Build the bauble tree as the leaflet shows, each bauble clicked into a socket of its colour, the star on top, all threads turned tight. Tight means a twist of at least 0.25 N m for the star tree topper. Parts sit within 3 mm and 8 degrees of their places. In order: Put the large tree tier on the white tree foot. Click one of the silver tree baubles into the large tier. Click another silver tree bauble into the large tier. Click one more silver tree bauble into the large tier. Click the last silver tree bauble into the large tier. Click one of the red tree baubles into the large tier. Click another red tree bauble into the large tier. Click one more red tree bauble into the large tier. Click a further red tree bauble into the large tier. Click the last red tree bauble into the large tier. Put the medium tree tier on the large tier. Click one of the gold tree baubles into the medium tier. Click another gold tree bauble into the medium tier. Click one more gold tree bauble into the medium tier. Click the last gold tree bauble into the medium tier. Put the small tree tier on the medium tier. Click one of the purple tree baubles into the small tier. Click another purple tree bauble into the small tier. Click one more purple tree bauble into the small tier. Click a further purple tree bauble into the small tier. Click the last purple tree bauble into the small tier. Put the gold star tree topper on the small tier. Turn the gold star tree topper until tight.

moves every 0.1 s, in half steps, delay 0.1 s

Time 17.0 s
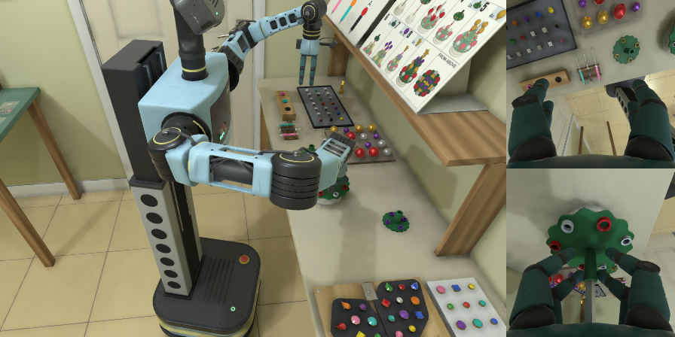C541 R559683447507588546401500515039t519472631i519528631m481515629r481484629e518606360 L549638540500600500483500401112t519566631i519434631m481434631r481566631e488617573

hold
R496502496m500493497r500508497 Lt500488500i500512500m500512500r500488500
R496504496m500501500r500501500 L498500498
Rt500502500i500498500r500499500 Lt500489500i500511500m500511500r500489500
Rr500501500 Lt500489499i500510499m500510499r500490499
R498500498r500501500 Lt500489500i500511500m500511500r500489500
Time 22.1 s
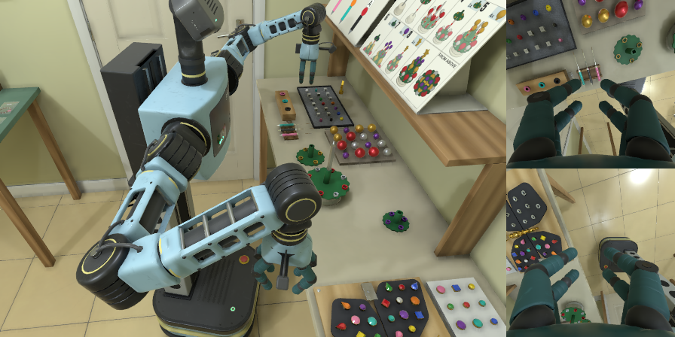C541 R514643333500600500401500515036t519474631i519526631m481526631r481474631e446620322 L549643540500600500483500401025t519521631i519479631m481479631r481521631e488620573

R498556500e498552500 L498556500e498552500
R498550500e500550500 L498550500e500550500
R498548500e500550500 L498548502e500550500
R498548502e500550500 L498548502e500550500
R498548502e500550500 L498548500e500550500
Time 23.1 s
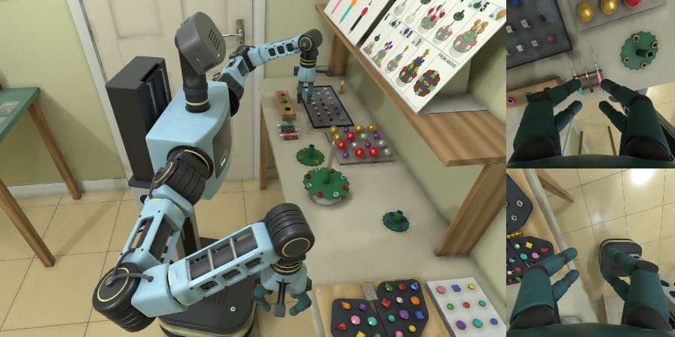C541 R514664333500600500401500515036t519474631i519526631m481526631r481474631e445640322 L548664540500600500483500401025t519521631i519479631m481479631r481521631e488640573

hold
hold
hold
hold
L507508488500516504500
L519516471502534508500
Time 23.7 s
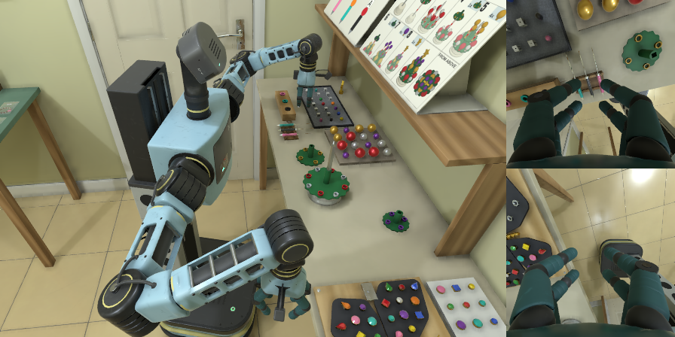C541 R514667333500600500401500515036t519474631i519526631m481526631r481474631e446645322 L548667540500600500483500401025t519521631i519479631m481479631r481521631e488645573

L538530448507560516500
L553540428509582520500
L564552409513602521500
L574558399517616521500
L583562392519622517500
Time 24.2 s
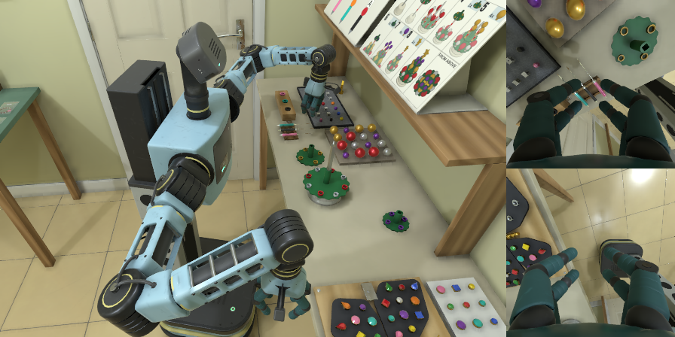C541 R514667333500600500401500515036t519474631i519526631m481526631r481474631e446645322 L556673530490599507445500416026t519521631i519479631m481479631r481521631e501636569

L593560392521622513500
L610558401522606511500e623462381
L625550421524584507500
L640540458514544501500
L642528492500512496500
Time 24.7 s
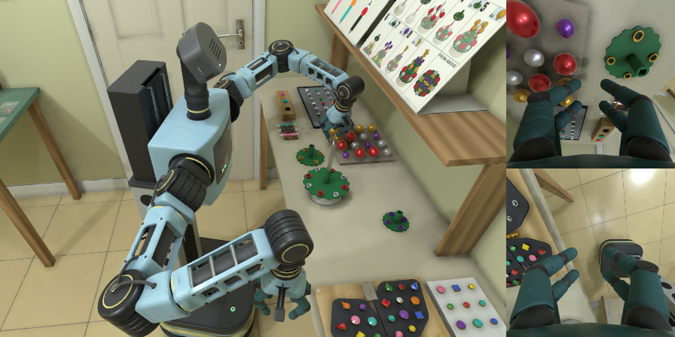C541 R514667333500600500401500515036t519474631i519526631m481526631r481474631e446645322 L576684510492595530403499478026t519521631i519479631m481479631r481521631e527626549

L617520519478500491500
L581516529462506490500
L545510526460512490500
L523506519466512491500
R498498502 L510502510478508493500
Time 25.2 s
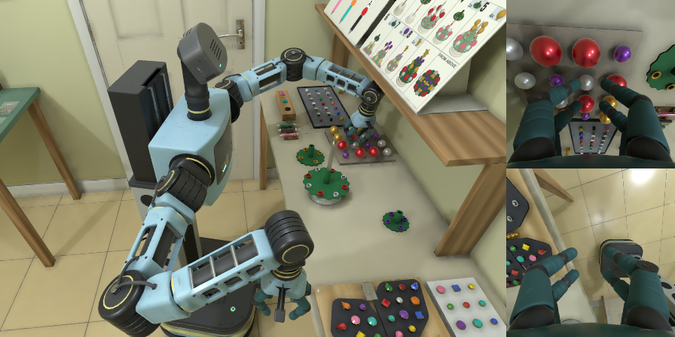C541 R514667332500600500401500515036t519474631i519526631m481526631r481474631e446645322 L597689510495598521401498486026t519521631i519479631m481479631r481521631e534629540

hold
hold
hold
hold
hold
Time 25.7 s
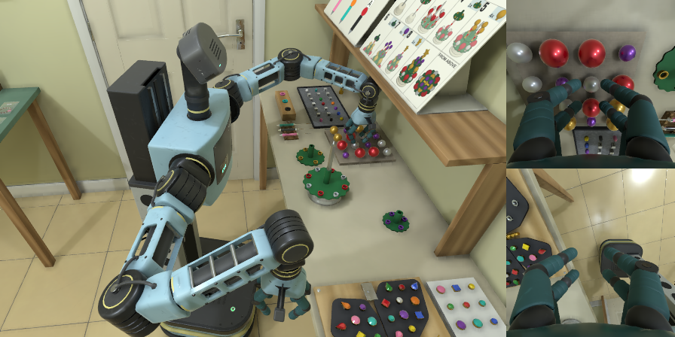C541 R514667333500600500401500515036t519474631i519526631m481526631r481474631e446645322 L599690511499600509400500490026t519521631i519479631m481479631r481521631e532631543

hold
L496516502
L496530500
L496540500
L496540500
L498530500500500500500
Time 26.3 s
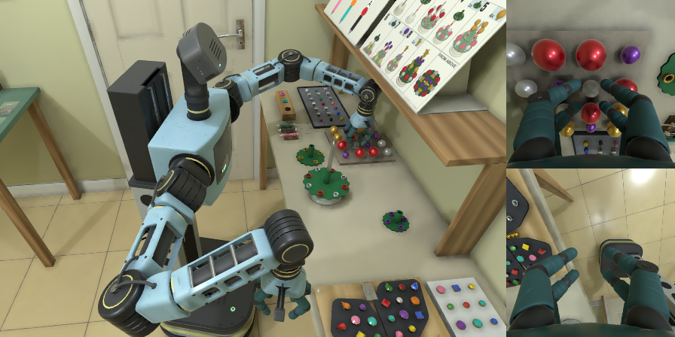C541 R514667333500600500401500515036t519474631i519526631m481526631r481474631e446645322 L599694511499600509400500490026t519521631i519479631m481479631r481521631e532632544

L496522502
hold
hold
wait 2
L500500500t500495500i500504500m500505500r500495500
L500502500
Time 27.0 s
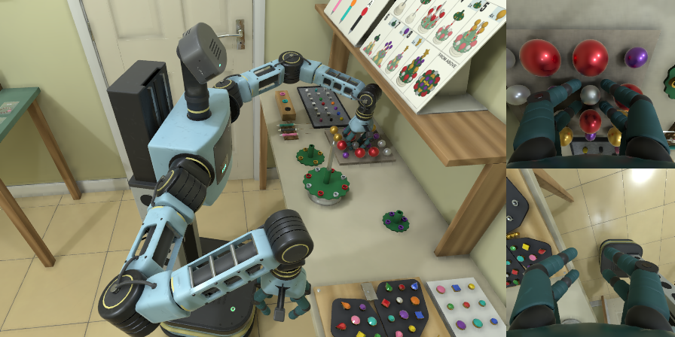C541 R514667333500600500401500515036t519474631i519526631m481526631r481474631e446645322 L599698511499600509400500490026t519521631i519479631m481479631r481521631e532634544

Lt500495500i500505500
L498500500t500495500i500505500m500505500r500495500
Lt500495500i500504500m500505500r500496500
Lt500495500i500504500r500496500
L498498502t500495500i500505500m500505500r500495500
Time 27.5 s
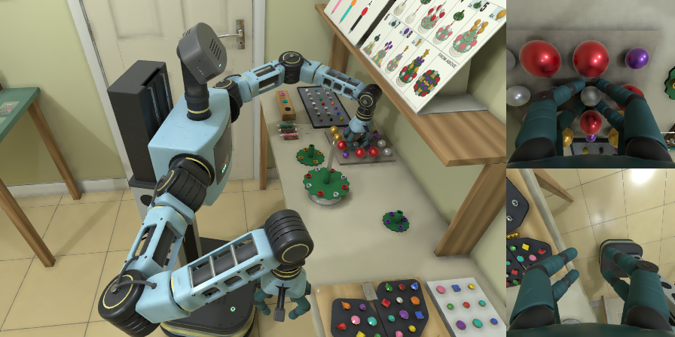C541 R514667333500600500401500515036t519474631i519526631m481526631r481474631e446645322 L599698511499600509400500490012t519514631i519485631m481486631r481514631e533634543

Lt500495500m500505500
Lt500501500i500505500m500499500r500495500
L498494500t500494497i500508496m500509496r500492496
L498478500t500484491i500523487m500524486r500477487
L496458498506504500500t500474484i500535475m500537474r500465475
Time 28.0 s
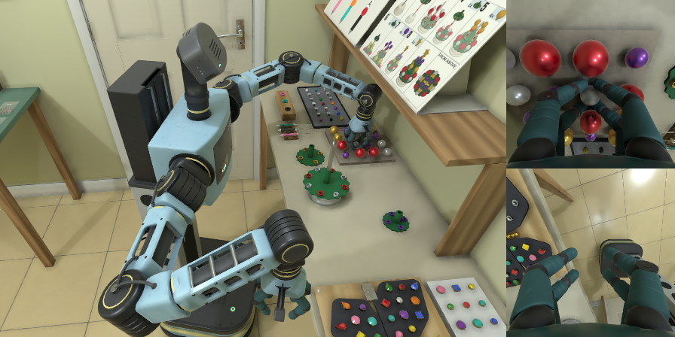C541 R514667333500600500401500515036t519474631i519526631m481526631r481474631e446645322 L599698511499600509400500490005t519511631i519489631m481488631r481510631e532634544

L488446493526522501500t500475484i500536473m500537472r500464472e505468480
L475444483550542500500t499478486m500533475r500465474e512456463
L466450463566560495500t498480487m500531476r500466474e516450451
L461456442570566491500
L462464408554562490500
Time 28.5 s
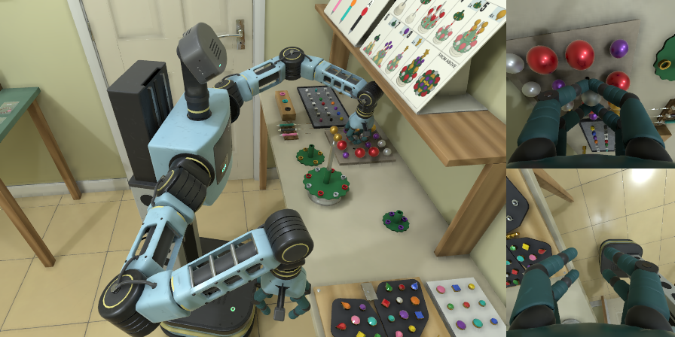C541 R514667333500600500401500515036t519474631i519526631m481526631r481474631e446645322 L596689509503596528400501508000t520503628i519493629m481496628r481507629e533628540

L465472377532552493500
L470480353506536500500
L475486341486520507500
L477488337473502513500
L475488335465488516500
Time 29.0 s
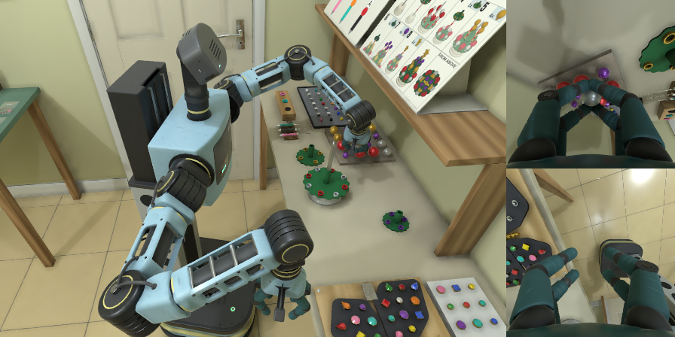C541 R514667333500600500401500515036t519474631i519526631m481526631r481474631e446645322 L590683486520588544409500541000t520503628i519493629m481496628r481507629e538622525

L467486337461472514500
L457480340460460512500
L438472351464446508500e504500416
L420466365466436505500e499492434
L409466396472438503500e495484466
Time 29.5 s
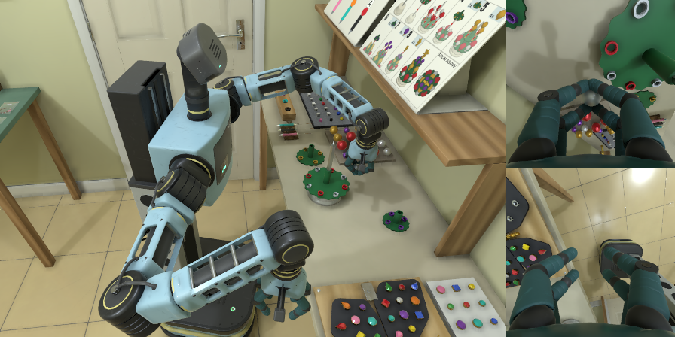C541 R514667332500600500401500515036t519474631i519526631m481526631r481474631e446645321 L583680452506597524403500523000t520503628i519493629m481496628r481507629e542624506

L409468428476446501500e494480492
L424476459482460501500
L443482478488472501500
L466490491492484502500
hold
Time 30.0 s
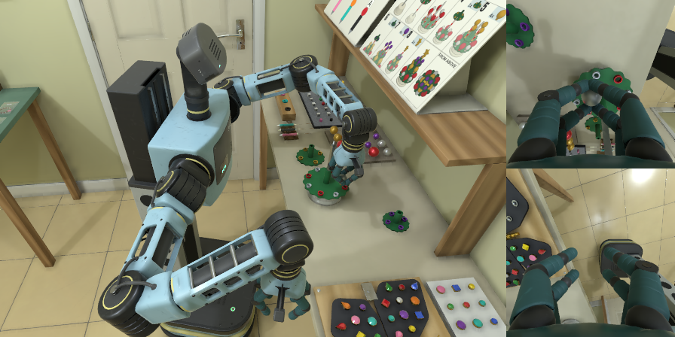C541 R514667333500600500401500515036t519474631i519526631m481526631r481474631e446645321 L568675437500599511400501491000t520503628i519493629m481496628r481507629e540620503

hold
hold
hold
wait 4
L500500504
hold
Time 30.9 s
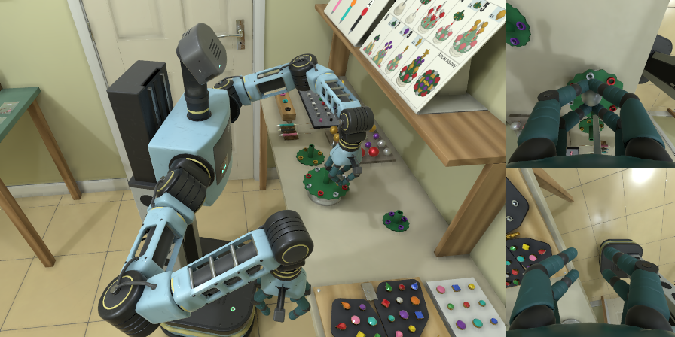C541 R514667333500600500401500515036t519474631i519526631m481526631r481474631e446645321 L565674436498600509401500486000t520503628i519493629m481496628r481507629e540620504

hold
hold
L498498502
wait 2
L500520502500500504500
L500540502498500506500
L502552502498500508500
L500548502
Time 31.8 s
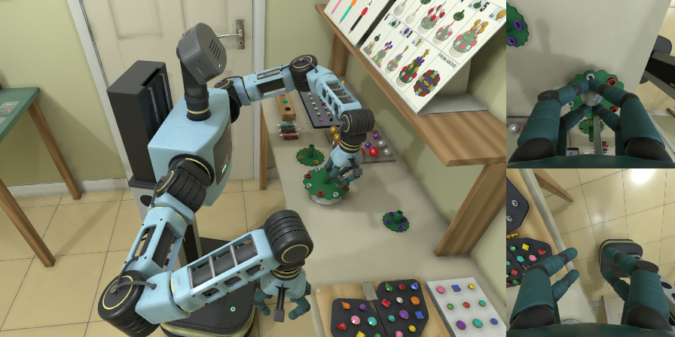C541 R514667333500600500401500515036t519474631i519526631m481526631r481474631e446645322 L565677436497600509401498486000t520503628i519493629m481496628r481507629e541622504

L500538502
L498530502500500502500
L498522502
L498516502
hold
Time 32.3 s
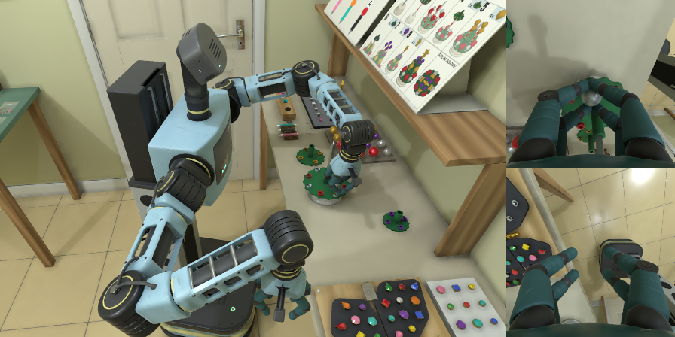C541 R514667333500600500401500515036t519474631i519526631m481526631r481474631e446645322 L565685436494599509401495486000t520503628i519493629m481496628r481507629e542626504

L498504502
hold
hold
hold
hold
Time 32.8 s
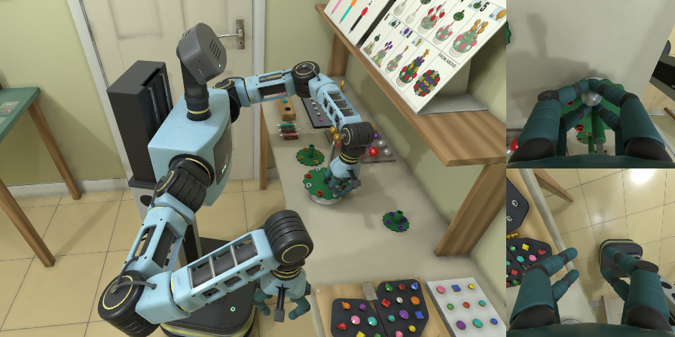C541 R514667333500600500401500515036t519474631i519526631m481526631r481474631e446645322 L565686436494599509401495486000t520503628i519493629m481496628r481507629e542626504

hold
L498506502
L498512502
L498516502
L498520504
L500520504
